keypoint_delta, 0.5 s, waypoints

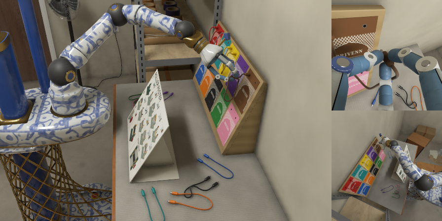R 249 606 1095, 72 51 -47, -57 5 -82, 9, tips 0 -14 147, 12 4 147, -11 4 147. Base. Camera 963, 0 57 82, 100 1 0

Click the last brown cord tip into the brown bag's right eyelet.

R544512506494499489503500505i488499495m512499494
